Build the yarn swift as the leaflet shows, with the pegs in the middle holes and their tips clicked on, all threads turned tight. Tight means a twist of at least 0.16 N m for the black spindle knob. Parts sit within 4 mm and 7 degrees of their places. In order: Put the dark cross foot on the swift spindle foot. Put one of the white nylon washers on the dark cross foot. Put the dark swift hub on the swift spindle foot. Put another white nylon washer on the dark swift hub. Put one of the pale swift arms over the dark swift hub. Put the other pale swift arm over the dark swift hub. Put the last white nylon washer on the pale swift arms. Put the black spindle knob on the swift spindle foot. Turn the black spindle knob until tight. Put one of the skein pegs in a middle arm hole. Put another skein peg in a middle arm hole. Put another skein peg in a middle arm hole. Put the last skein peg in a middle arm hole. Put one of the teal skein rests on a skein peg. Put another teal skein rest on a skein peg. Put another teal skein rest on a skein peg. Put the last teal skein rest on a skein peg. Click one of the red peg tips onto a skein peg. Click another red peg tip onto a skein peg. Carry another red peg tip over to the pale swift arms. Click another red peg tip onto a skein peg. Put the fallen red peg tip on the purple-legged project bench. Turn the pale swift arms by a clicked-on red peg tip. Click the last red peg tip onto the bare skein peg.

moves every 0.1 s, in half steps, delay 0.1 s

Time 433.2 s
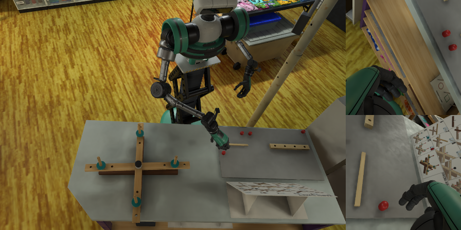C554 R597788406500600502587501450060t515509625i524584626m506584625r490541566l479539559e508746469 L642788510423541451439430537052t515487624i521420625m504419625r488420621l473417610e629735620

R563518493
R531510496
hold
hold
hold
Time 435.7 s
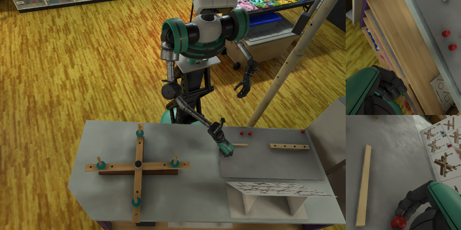C554 R608807404501600499587499451017t515530625i524561626m506562626r490540566l479539560e523748470 L642788510423541451439430537052t515487624i521420625m504419625r488420621l473417610e629735620

Rt502518494i499494497m500493497r500500497l500500497
Rt502521493i499493497m500492497l501500497
Rt501515496i499493498m500493498r500500497
Rr500500497l501501497
Rt501514495i498492497m499492497
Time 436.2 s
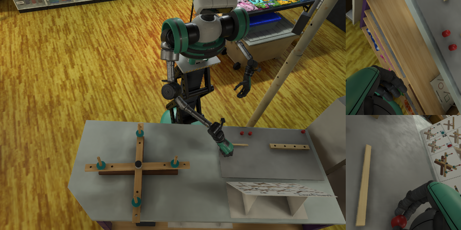C554 R608807404501600499587499451014t515533624i524561625m506562625r491540562l479539556e523748470 L642788510423541451439430537052t515487624i521420625m504419625r488420621l473417610e629735620

R500496500t501515495r500500497
R499488498r499500497l500500498
R495462497500502500500t502516495l500500498
R486436491500508500500r500501497l500500498
R458426470500520500500t502517494i499491497r500501498l500501498
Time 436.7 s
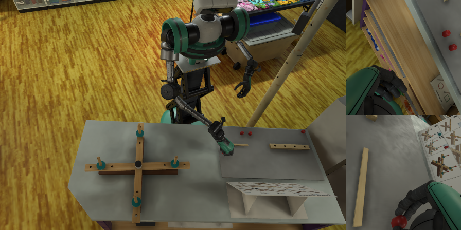C554 R607802404501600499587499450014t515532624i523561625m506562625r490540559l479540553e522747470 L642788510423541451439430537052t515487624i521420625m504419625r488420621l473417610e629735620

R424430447501534502500
R404438433501542502500t502519493i499490497m500491496r499501499
R400440431500544500500t502520493m500490496l500501499
R398442433500546500500r500501499
R395442435500546500500r500502499
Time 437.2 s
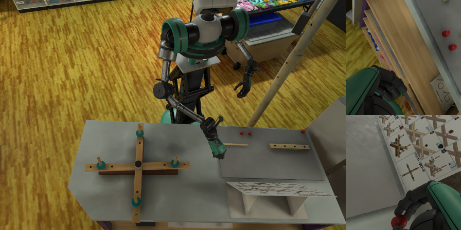C554 R584784387500600499563499423014t515533624i525561625m506562625r490542556l478542551e510744467 L642788510423541451439430537052t515487624i521420625m504419625r488420621l473417610e629735620

R393442439500544500500
R390442445500544500500
R388444449498544501500
R387444453501544502500
R385444457501544502500
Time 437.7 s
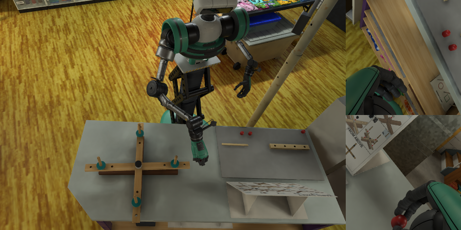C554 R559771374501600499532499405014t515533624i525561625m506562625r490543556l478542551e502741465 L642788510423541451439430537052t515487624i521420625m504419625r488420621l473417610e629735620

R385442460501546502500
R383444461498544501500
R383444464498544501500i497489496
R386446467500542500500
R394450471501540502500
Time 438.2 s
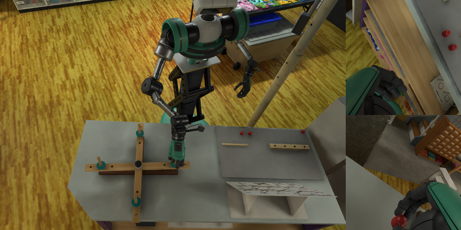C554 R526755363501600499490499401014t515533624i524561625m506562625r490543556l478542551e494733462 L642788510423541451439430537052t515487624i521420625m504419625r488420621l473417610e629735620

R416460478501530502500
R444474485498520501500
R472488493498510501500
hold
hold
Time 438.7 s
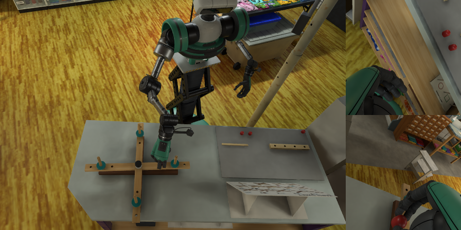C554 R513749359500600499474499404014t515533624i524561625m506562625r490543556l478542551e493729459 L642788510423541451439430537052t515487624i521420625m504419625r488420621l473417610e629735620

hold
hold
hold
B499497498
B496490496
B493482493
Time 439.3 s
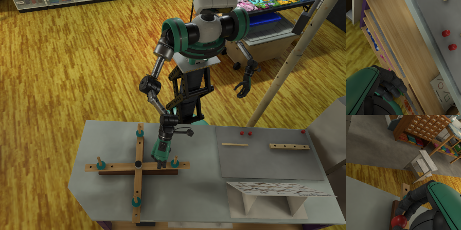C554 R512749359500600499473499404014t515533624i524561625m506562625r490543556l478542551e491729460 L641789510423541452440429537052t515487624i521420625m504419625r488420621l473417610e628735619

B490474490
B488468487
R492500499t501519493 B485463485
B484459483
B483457482
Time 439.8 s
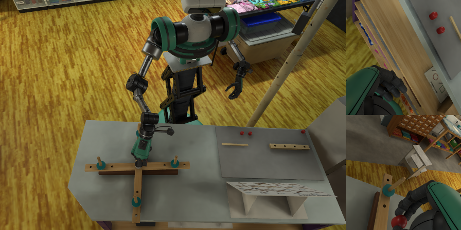C554 R485749361500600499469499405014t515533624i524561625m506562625r490543556l478542551e469729463 L621788505421541455441430540052t515487624i521420625m504419625r488420621l473417610e614735616

B482455482
B482456482
B483457482
B484460484
B485464486
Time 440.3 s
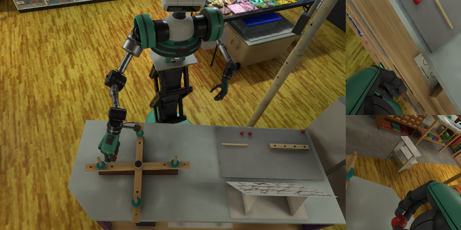C554 R449749366500600499463499407014t515533624i524561625m506562625r490543556l478542551e441729468 L594788501418541460444430543052t515487624i521420625m504419625r488420621l473417610e594735612

B488469488
B491476490
B494483493
B496491496
hold
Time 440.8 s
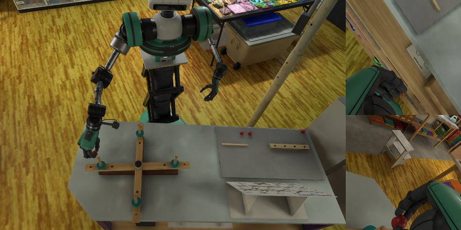C554 R432749369500600499460499408014t515533624i524561625m506562625r490543556l478542551e427729471 L581788500417541463445430545052t515487624i521420625m504419625r488420621l473417610e585735610

hold
hold
hold
hold
hold
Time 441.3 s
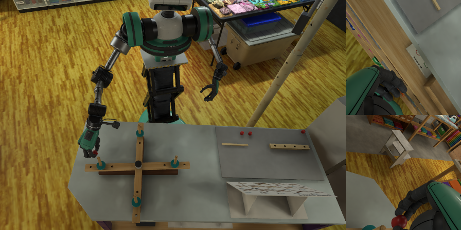C554 R433749369500600499460499408014t515533624i524561625m506562625r490543556l478542551e426729472 L582788500417541463445430545052t515487624i521420625m504419625r488420621l473417610e585735610

hold
hold
hold
R507516502500498503500
R510534502500494506500
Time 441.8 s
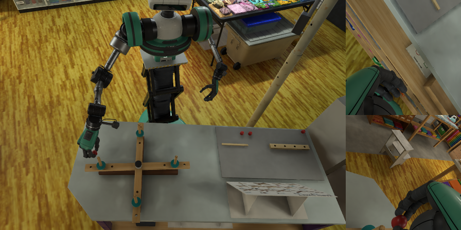C554 R433750370499600499460499408014t515533624i524561625m506562625r490543556l478542551e426730472 L581788500417541463445430545052t515487624i521420625m504419625r488420621l473417610e585735610

R510544502
R505538503500496503500
R504524502
hold
R500500500
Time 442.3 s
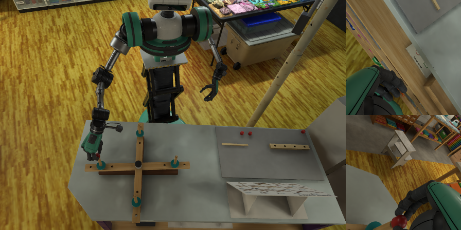C554 R434758370497600499463498407014t515533624i524561625m506562625r490543556l478542551e426733474 L581788500417541463445430545052t515487624i521420625m504419625r488420621l473417610e585735610

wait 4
R497498500
hold
hold
hold
R503500500
R506502500500502500500
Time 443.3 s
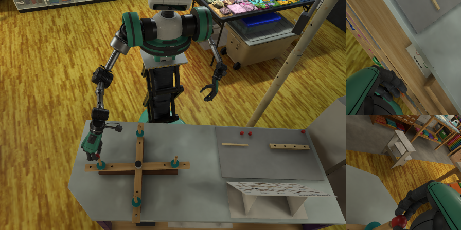C554 R434757370497600499463498407014t515533624i524561625m506562625r490543556l478542551e426733474 L581788500417541463445430545052t515487624i521420625m504419625r488420621l473417610e585735610

hold
R503504500
R500506500
R497508500
R493512501500500494500
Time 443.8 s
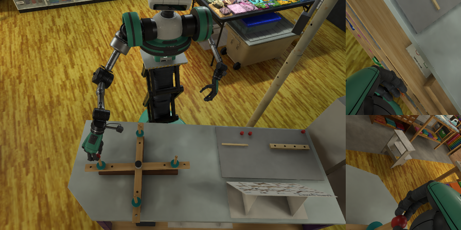C554 R434759370497600499462498407014t515533624i524561625m506562625r490543556l478542551e427733474 L581788500417541463445430545052t515487624i521420625m504419625r488420621l473417610e585735610

R489516499501500492500
R484520500501500489500
R484520500501500489500
R489518499501500492500
R494514500500500494500
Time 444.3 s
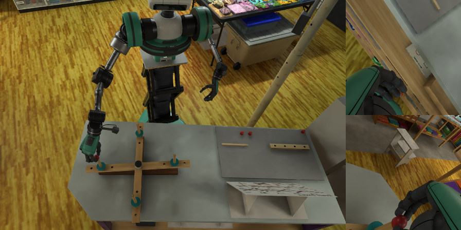C554 R431763370505600499462501407014t515533624i523561625m506562625r490543556l478542551e426734475 L581788500417541463445430545052t515487624i521420625m504419625r488420621l473417610e585735610

hold
hold
hold
R499508498502500499500t501521492i498488495m500489495
R496512498500500497500i498487495
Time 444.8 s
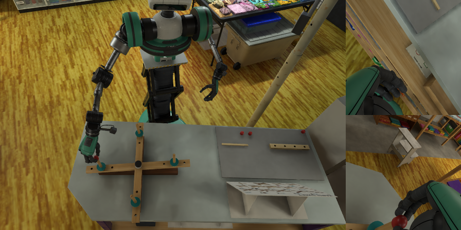C554 R431764370507600499463502407014t515533624i523561625m506562625r490543556l478542551e426734476 L581788500417541463445430545052t515487624i521420625m504419625r488420621l473417610e585735610

R493516498500500494500
R493518498t502522492i498488496
R494518500502500496500
R497516500
hold
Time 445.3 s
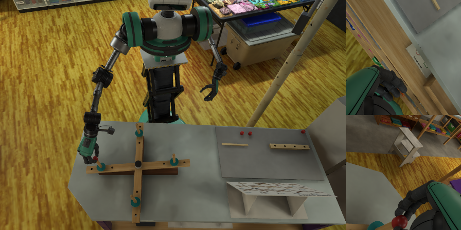C554 R430765370510600499463503407013t514532624i524560625m506561625r490543556l478542551e426734476 L581788500417541463445430545052t515487624i521420625m504419625r488420621l473417610e585735610

R500510500
hold
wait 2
R503504500501500502500
R506496500501500504500
R511488501501500510500
